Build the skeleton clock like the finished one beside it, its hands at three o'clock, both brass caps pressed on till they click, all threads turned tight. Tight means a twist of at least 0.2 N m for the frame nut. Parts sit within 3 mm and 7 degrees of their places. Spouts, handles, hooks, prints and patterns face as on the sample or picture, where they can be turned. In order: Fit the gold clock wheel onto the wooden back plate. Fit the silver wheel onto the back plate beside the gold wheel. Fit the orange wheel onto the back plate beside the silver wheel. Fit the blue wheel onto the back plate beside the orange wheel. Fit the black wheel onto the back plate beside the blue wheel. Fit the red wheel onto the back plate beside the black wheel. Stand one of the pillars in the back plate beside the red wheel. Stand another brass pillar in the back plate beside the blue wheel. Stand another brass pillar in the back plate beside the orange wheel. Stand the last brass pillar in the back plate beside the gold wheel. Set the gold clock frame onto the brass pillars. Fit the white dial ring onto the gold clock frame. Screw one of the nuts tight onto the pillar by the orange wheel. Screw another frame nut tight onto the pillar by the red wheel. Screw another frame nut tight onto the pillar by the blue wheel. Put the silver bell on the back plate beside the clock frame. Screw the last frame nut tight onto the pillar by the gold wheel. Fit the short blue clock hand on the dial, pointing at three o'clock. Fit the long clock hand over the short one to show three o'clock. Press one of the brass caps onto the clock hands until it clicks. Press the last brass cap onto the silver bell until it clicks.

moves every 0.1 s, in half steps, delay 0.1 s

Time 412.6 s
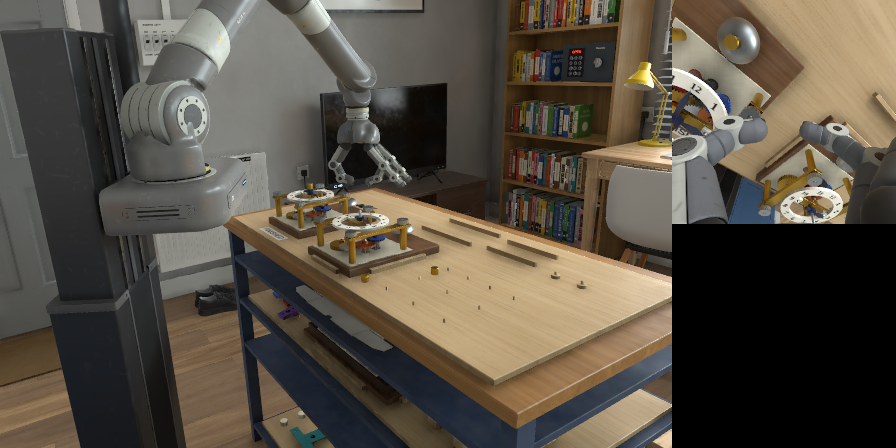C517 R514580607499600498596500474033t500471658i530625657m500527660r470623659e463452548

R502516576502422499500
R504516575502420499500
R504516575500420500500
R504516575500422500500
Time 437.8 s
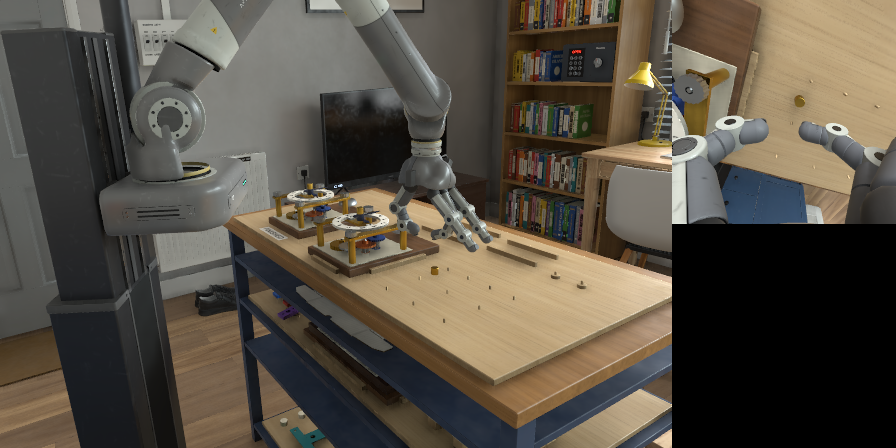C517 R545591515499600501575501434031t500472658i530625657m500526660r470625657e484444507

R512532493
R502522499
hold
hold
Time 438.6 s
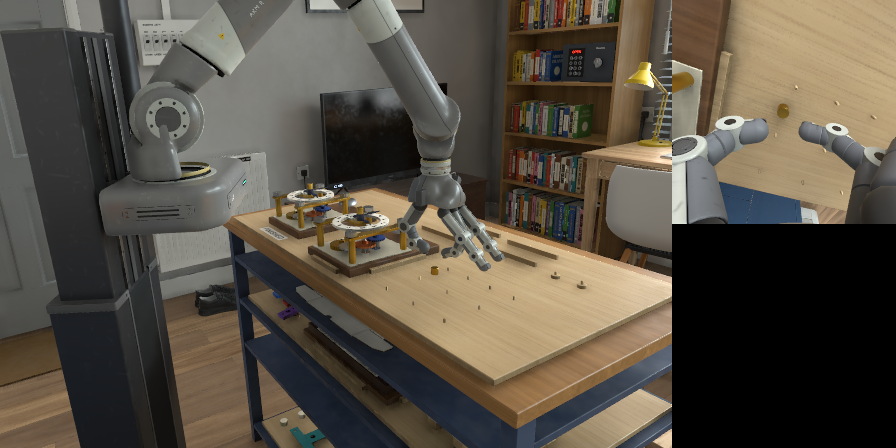C517 R548598513500600500576500435031t500472658i530625657m500526660r470625657e490449507

R502510499t500505500m500496500
R500522500
R500532500m500496500
R499534498t500503500m500496500
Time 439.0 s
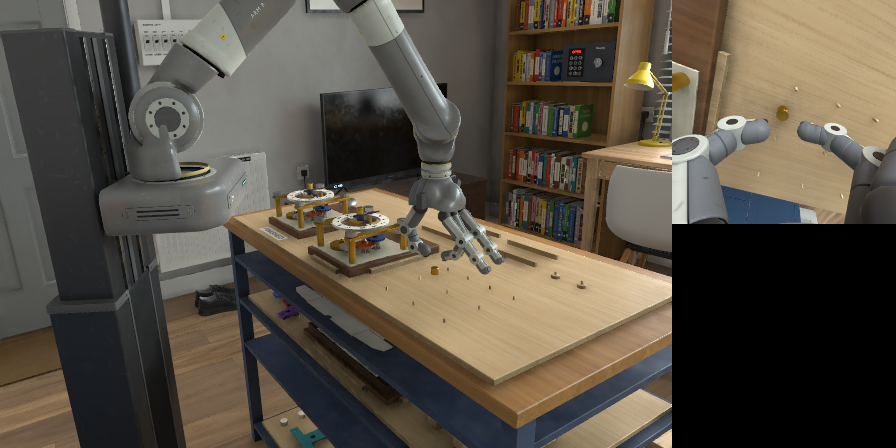C517 R548602513500600500576500435024t500475658i530625657m500523660r470625657e493452508

R499524498t500503500m500496500
R500512500m500496500
R500504500t500503500m500496500
R500502500t500504500m500496500
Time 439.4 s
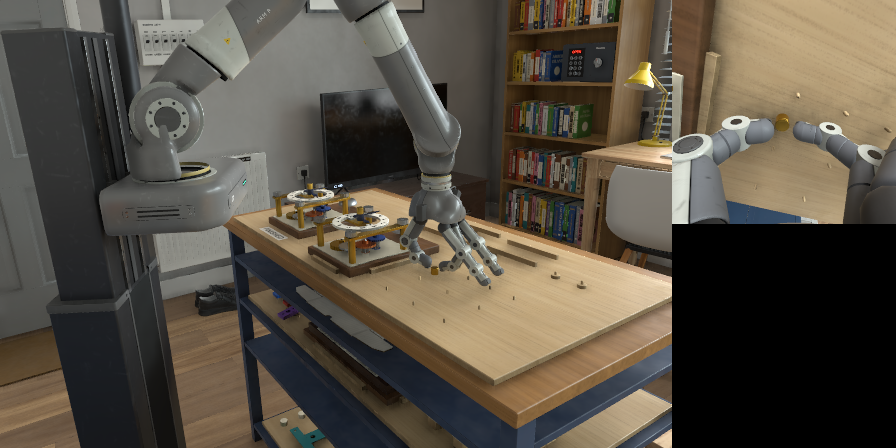C517 R548606512500600500576500434018t500478658i530625657m500519660r470625657e495454508

Rm500496500
Rt500504500m500496501
Rt500504500m500496501
Rt500504499m500495500
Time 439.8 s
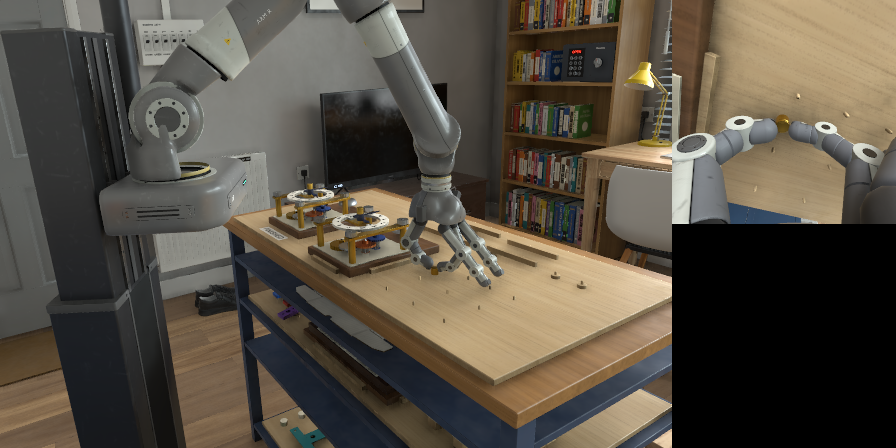C517 R548607512500600500576500434010t500481658i530625657m500515660r470625657e495454508

Rt500501498i500499501m500497498r500499501
Rt500502498i500495504m500495497r500496504
R500498500i500493506r500494505
R500486500t500504498i500493506m500494497r500494505
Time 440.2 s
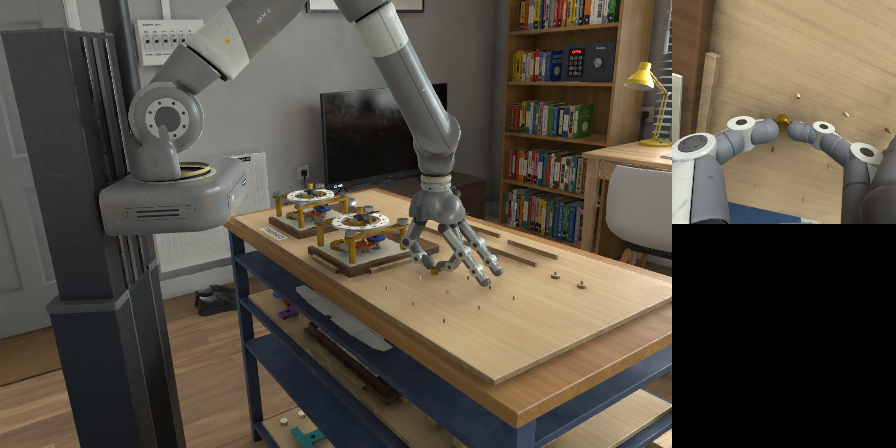C517 R548606512500600500576500435008t500482658i530624658m500513660r470624657e495454508

R498468501i500492506r500495504
R497446507t500505498i500492506m500493497r500498502
R497426514i500493505m500492496r500499501
R491414536t500506497i500492505r500499501
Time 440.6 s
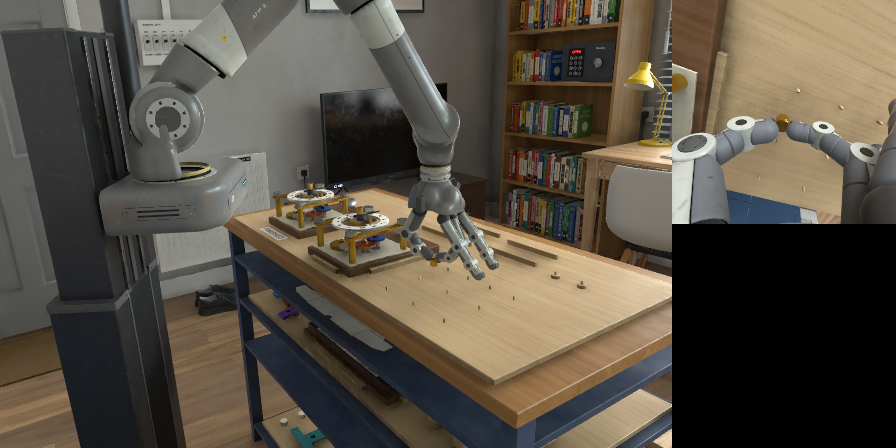C517 R548597513500600500576500435008t500482658i530613666m500513660r470614666e488447508

R484416562
R478434586i500494504m500491496r500497502
R477458604i500493504m500490495
R475480612
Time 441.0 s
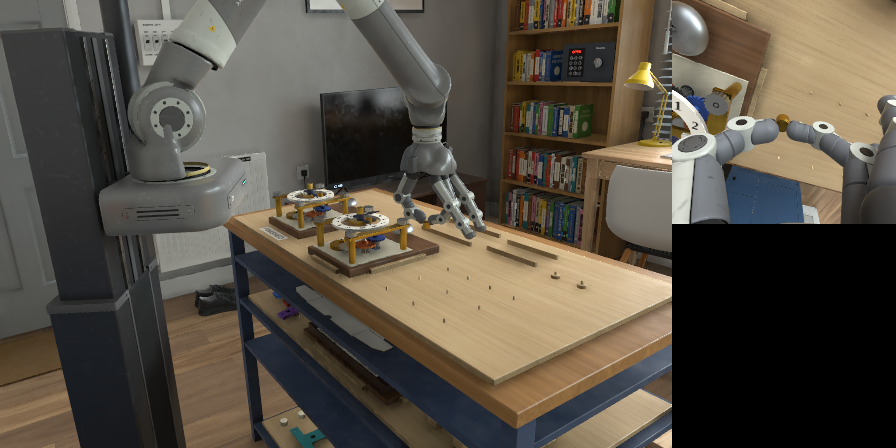C517 R545582525501600500575500434007t500482658i530607670m500513660r470613667e479441511

R474494610t500508496i500495503m500489494r500496503
R476506599i500495502r500494503
R480514585i500495502r500495503
R485522563502498499500
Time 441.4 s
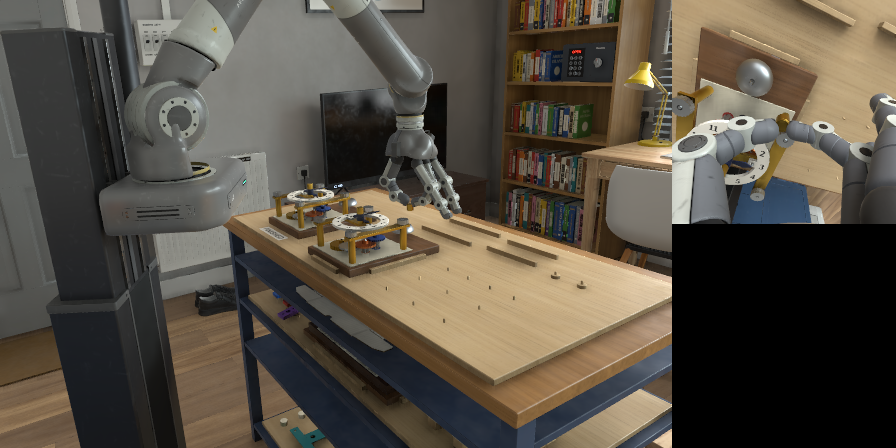C517 R540580549500600500576500434007t500482658i530600674m500513660r470609670e474442522

R490528544i500497501r500495503
R495526522
R498522508
hold
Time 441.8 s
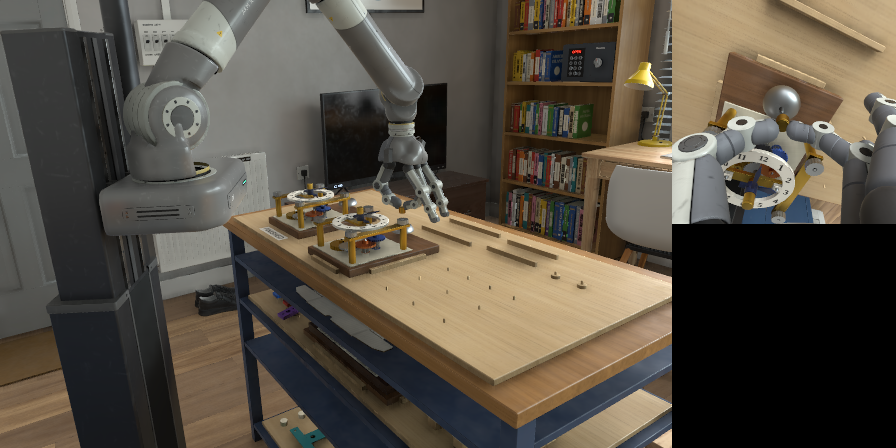C517 R537586559500600500576500435007t500482658i530595676m500513660r470603673e475446528

hold
hold
hold
R502502499501500502500
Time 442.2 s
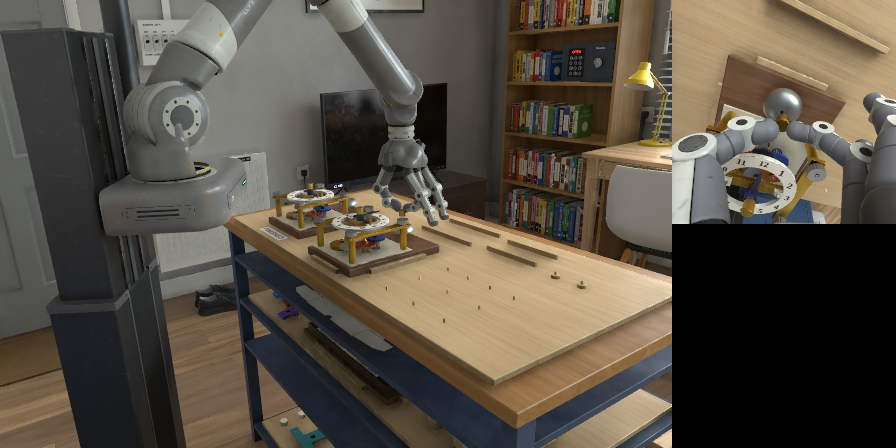C517 R537587560501600500576500435007t500482658i530595676m500513660r470601674e476446528

R502506499503500505500
R502510496507500507500
R502510499506500506500
R499508498
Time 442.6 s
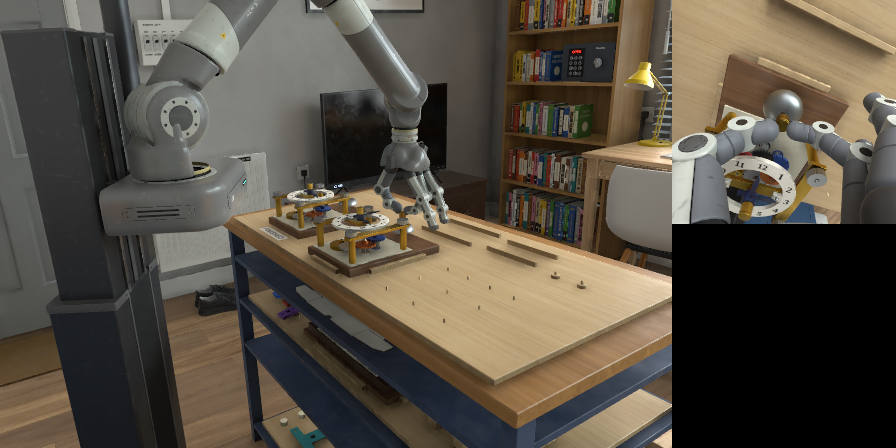C517 R538589559497600504576505435007t500482658i530595676m500513660r470601674e479448526

R498508501
R498510501
R500500500
hold
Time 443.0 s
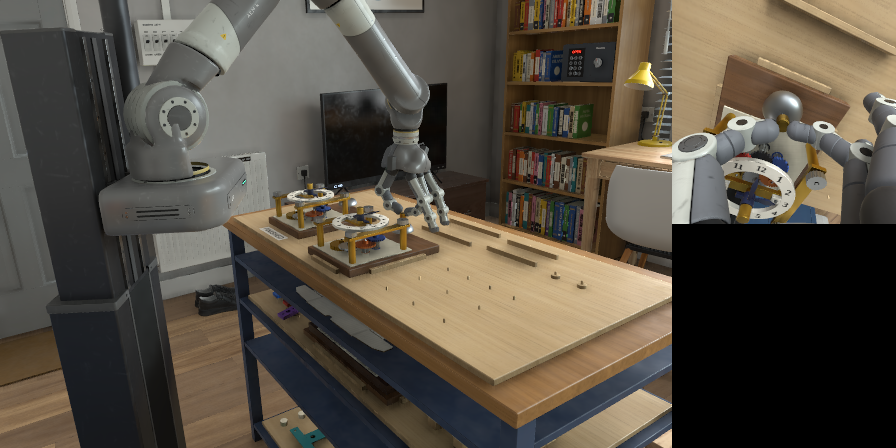C517 R538589560497600504576505435007t500482658i530595676m500513660r470601674e480448526

hold
hold
hold
hold
R497494499
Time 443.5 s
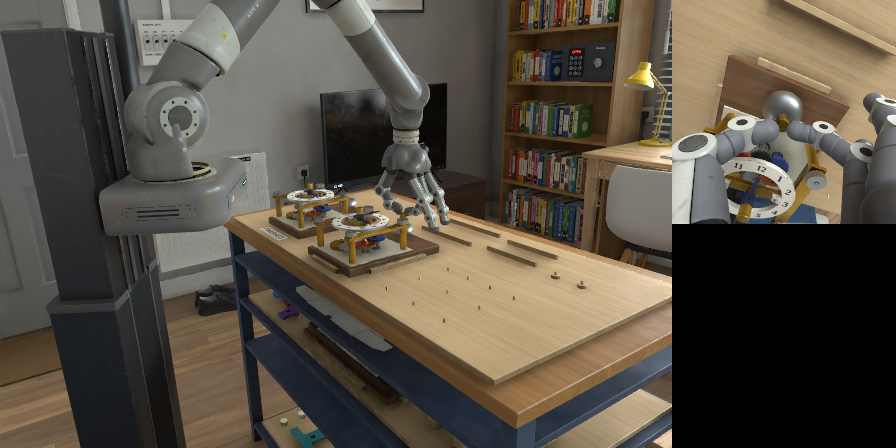C517 R538589560496600504576505435007t500483658i530595676m500513660r470601674e480448526

R494488499502500499500
hold
hold
hold
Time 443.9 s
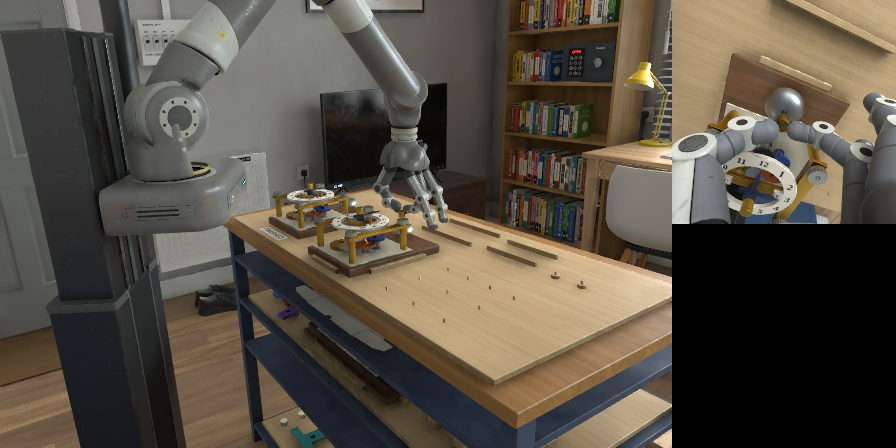C517 R537587559497600505576505435007t500483658i530595676m500513660r470601674e479446525

hold
hold
R500500500501500502500
R503506501504500502500
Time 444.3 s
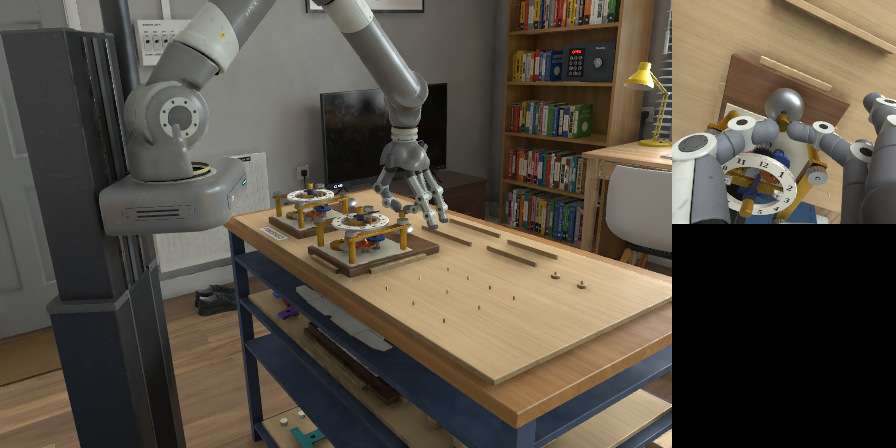C517 R537588560497600505576505435007t500483658i530595676m500513660r470601674e479447525

R502510499506500501500
R502508499
R500506500
R500508500
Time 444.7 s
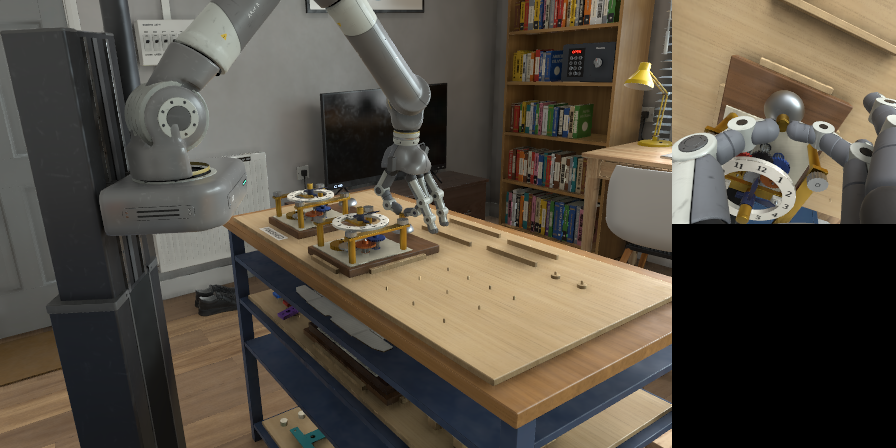C517 R537589560496600507576508435007t500483658i530595676m500513660r470601674e481447524

R500510500
R500508500
R500506500
hold
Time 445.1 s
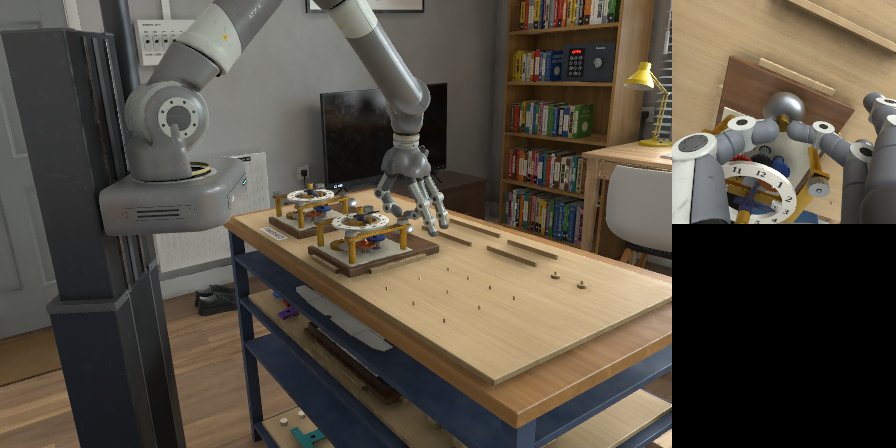C517 R537591560496600507576508435007t500483658i530595676m500513660r470601674e481448524

hold
hold
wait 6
R500504500
R500510500
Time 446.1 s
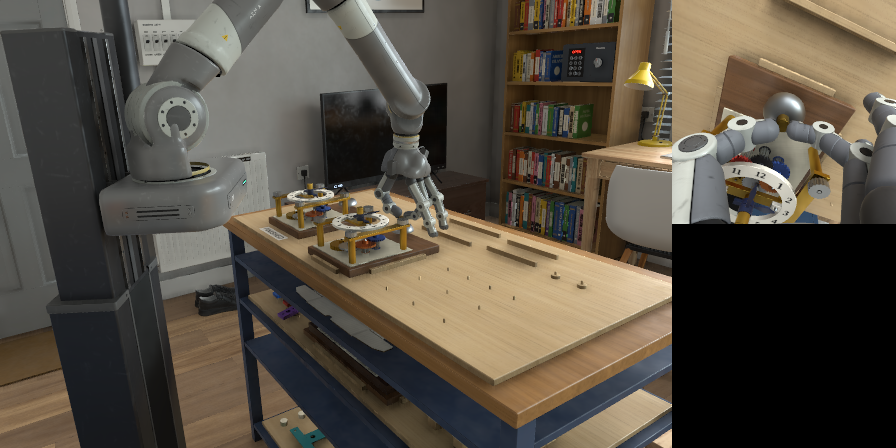C517 R537591560496600507576508435007t500483658i530595676m500513660r470601674e482448525

R500514500
R502516499
R502520499
R500524500
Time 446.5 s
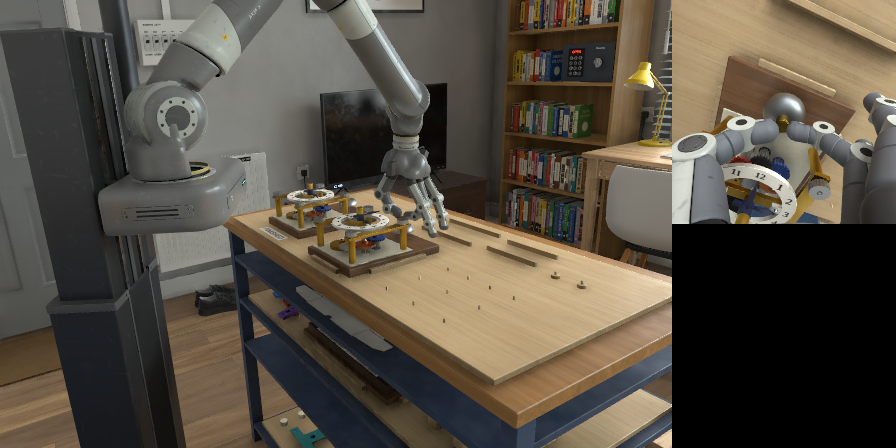C517 R537592560496600508576508435008t500482658i530595676m500513659r470601674e482449525

R500528500
R500530500
hold
hold
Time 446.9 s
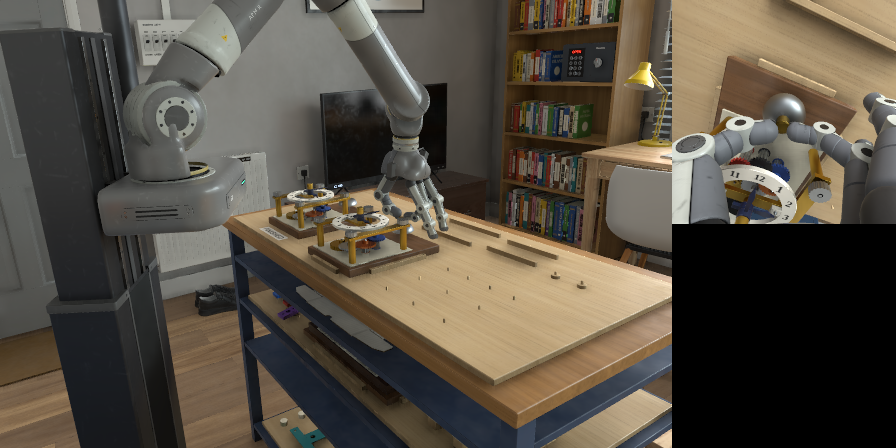C517 R537592560496600508576508435008t500481656i530595676m500513657r470601674e482449525

R500520500
R500514500
R500506500
R500500500
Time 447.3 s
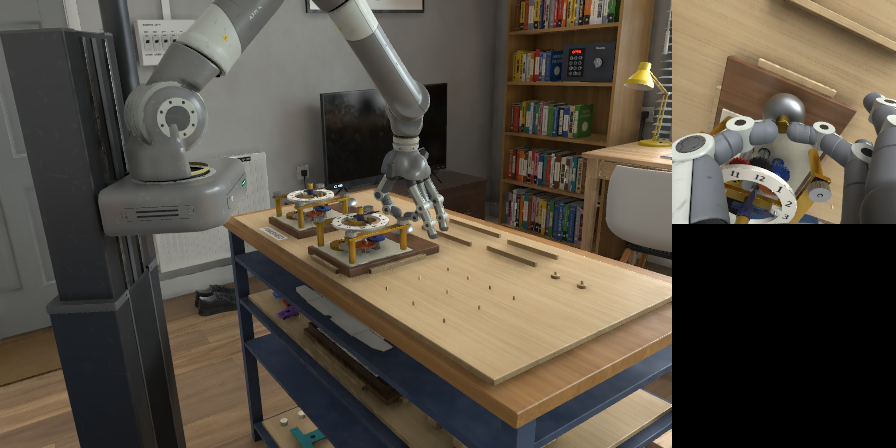C517 R537592560496600508576508435008t500482657i530595676m500513659r470601674e482449525

R500496500
R500492500
hold
hold
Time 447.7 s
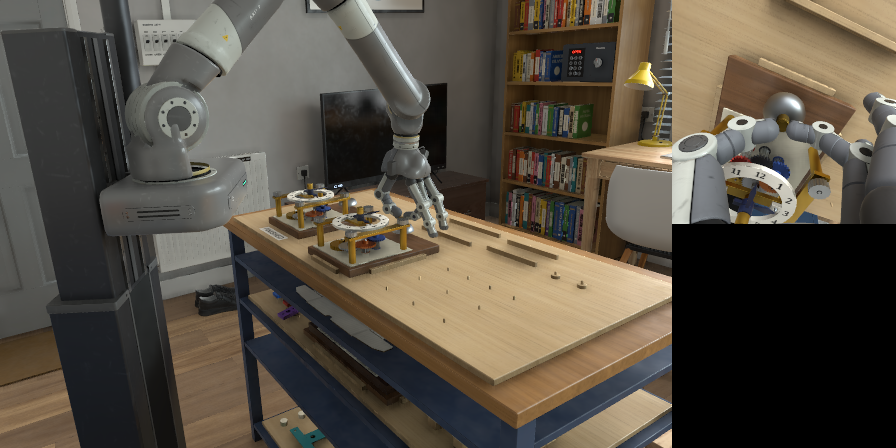C517 R537591560496600507576508435007t500483659i530595676m500513661r470601674e482449525

R499500498
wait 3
Rt500506496m500490494r500499500
R500496500t500503499m500496498
R500494500t500499500m500501500r500501500
Rt500498500m500502500r500501500
R500494500t500496500m500504500
Rt500495500i500504498m500506500r500502498
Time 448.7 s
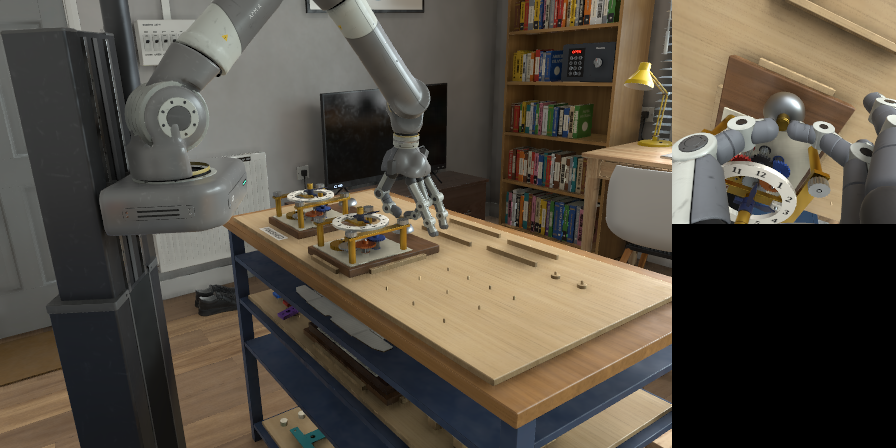C517 R537591560496600507576508435010t500481659i530595676m500514661r470601674e481448524

Rt500493499i500515492m500508500r500511493
Rt500495499i500517491r500517488
R500500500t500497499i500520487r500518487
Ri500516489r500512490
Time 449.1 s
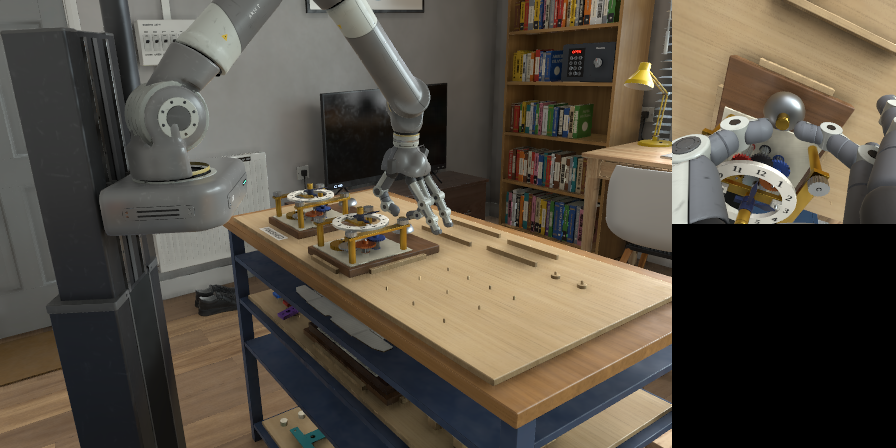C517 R537591560496600507576508435023t500475658i530609669m500521661r470613666e481448524

Ri500512491r500508493
Ri500507494r500505496
Ri500503497
R500486500t500501500
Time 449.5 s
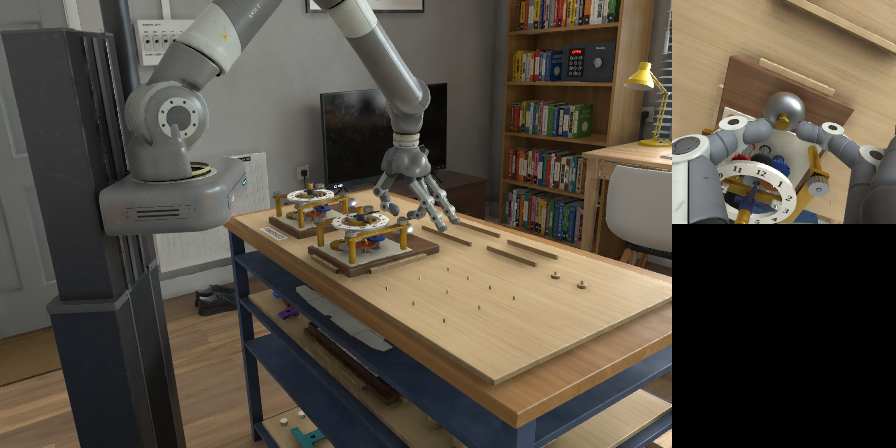C517 R537591560496600507576508435024t500475658i530623658m500522661r470625657e481448524

R499468498
R485442491
R464420480497500499500
R445406468496500498500
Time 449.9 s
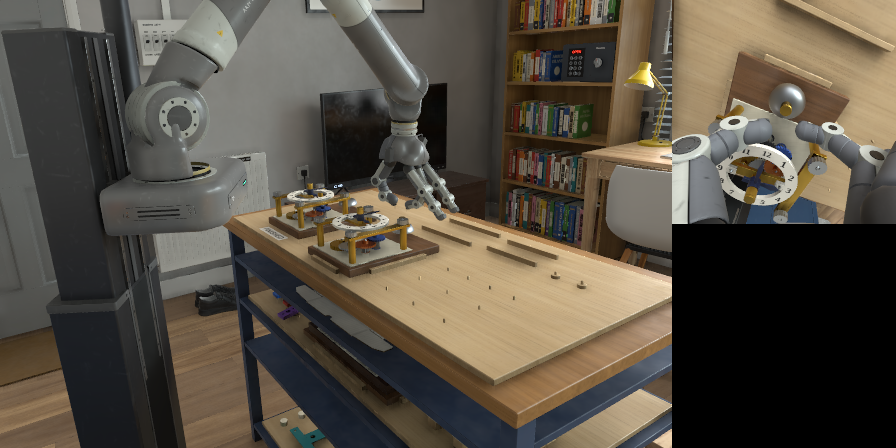C517 R535581558496600507576508435023t500475658i530624657m500522661r470625657e477444522

R432402462493500497500
R428406460492500498500
R429416461493500500500
R440432467494500499500
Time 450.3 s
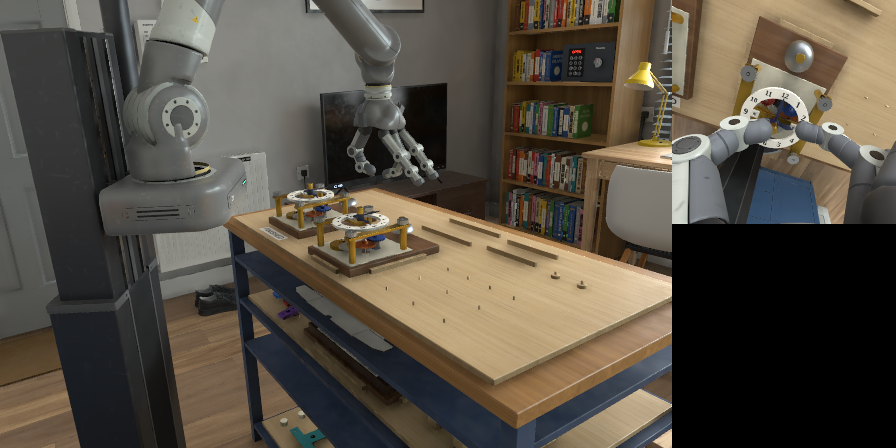C517 R520561550499600503576503435023t500476658i530624657m500522661r470625657e457430512

R452450471494500499500
R467476480
R480498491497500502500
R493506497
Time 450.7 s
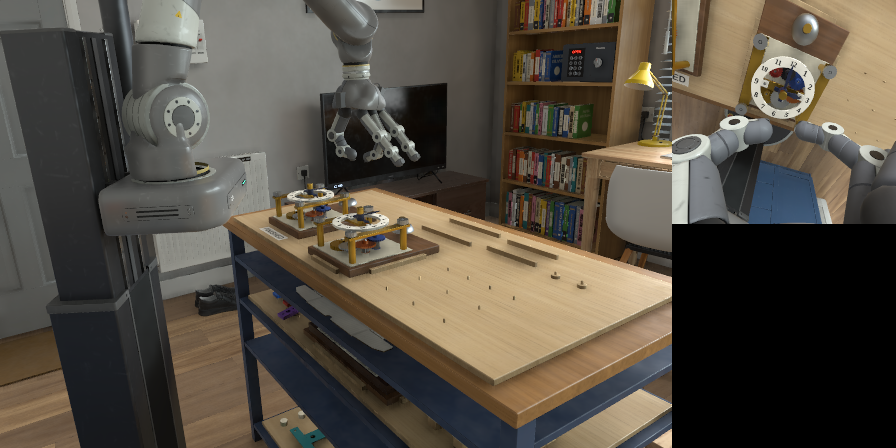C517 R511552545501600501576500435023t500476658i530624657m500522661r470625657e444424502

hold
hold
R500500500
hold
hold
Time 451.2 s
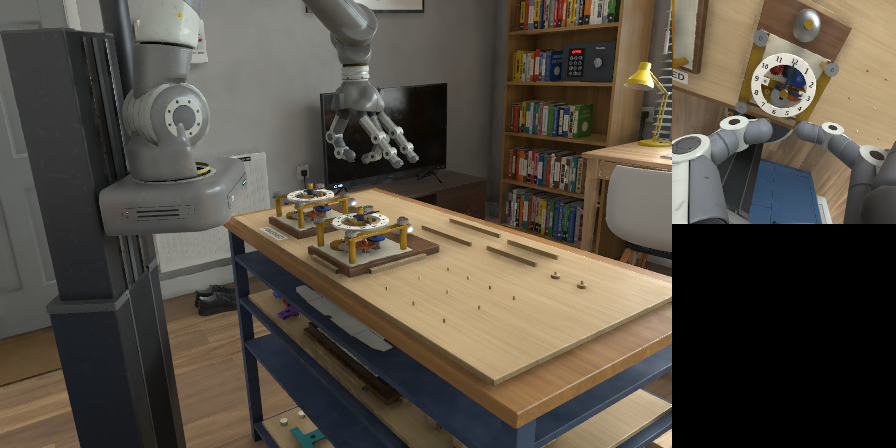C517 R511552545500600500576500435023t500476658i530624657m500522661r470625657e444424502

hold
hold
hold
hold
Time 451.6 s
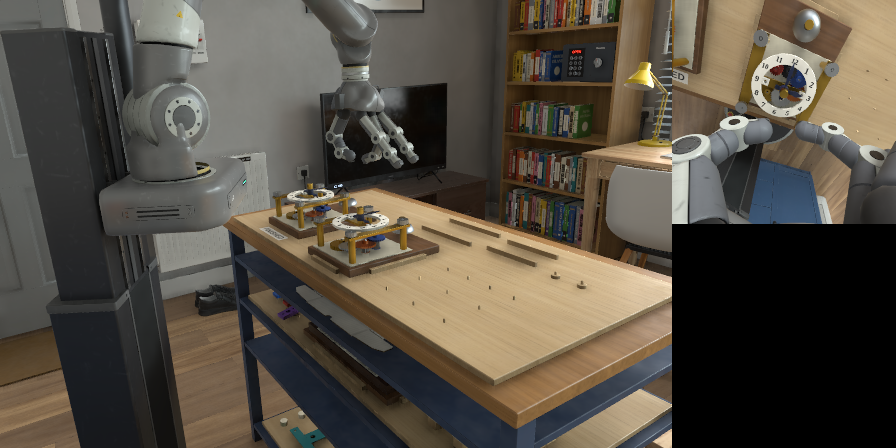C517 R511552545500600500576500435023t500476658i530624657m500522661r470625657e444424502

hold
hold
hold
hold
